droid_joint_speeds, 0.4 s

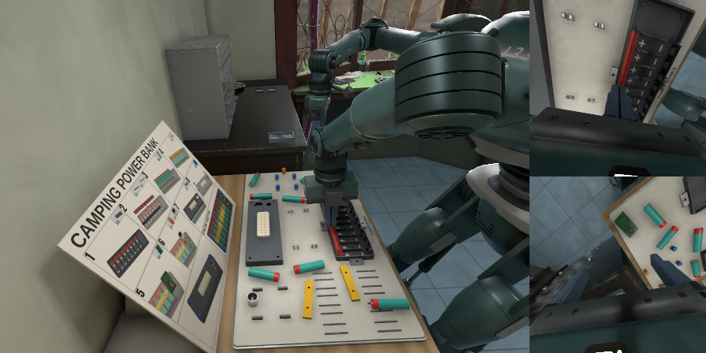R joints 109 75 -114 125 -89 83 -111, 353 -313 137, 0 0 -100, 35 94 0, 110. L joints 103 9 -124 100 -77 56 -9, 384 11 45, -6 -1 -100, -100 1 6, 1. Torso joints 343. Base. Camera 530 539 499, 0 -86 -52, -100 3 -5

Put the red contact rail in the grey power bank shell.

[0.00, 0.00, 0.00, 0.00, 0.00, 0.00, 0.00, 0.00, -0.02, -0.01, -0.01, -0.02, -0.02, -0.01, 0.00, 1.00, 0.000, 0.000, 0.000, 0.000]
